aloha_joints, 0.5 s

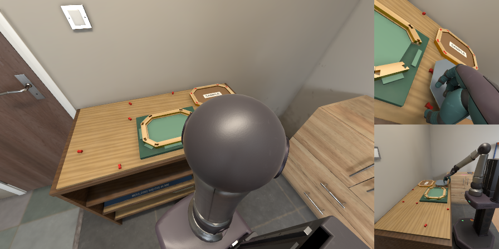R joints 99 -5 44 126 48 33 -69, 341 -247 89, 3 -1 -100, 93 -36 3, 31, tips 15 15 124, 15 79 125, 6 43 74, -10 40 66, -21 39 60. Torso joints 537. Base. Camera 10 114 602, 59 -34 -73, -49 -87 0
[1.735, -0.087, 0.769, 2.201, 0.838, 0.573, -1.208, 0.32, 0.015, 0.015, 0.124, 0.015, 0.079, 0.125, 0.006, 0.043, 0.074, -0.010, 0.040, 0.066, -0.021, 0.039, 0.060, 0.537, 0.000, 0.000, 0.000]

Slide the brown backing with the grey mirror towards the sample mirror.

[1.946, -0.132, 0.969, 2.207, 0.233, 0.354, -0.142, 0.32, 0.015, 0.015, 0.124, 0.015, 0.079, 0.125, 0.006, 0.043, 0.074, -0.010, 0.040, 0.066, -0.021, 0.039, 0.060, 0.537, 0.000, 0.000, 0.000]
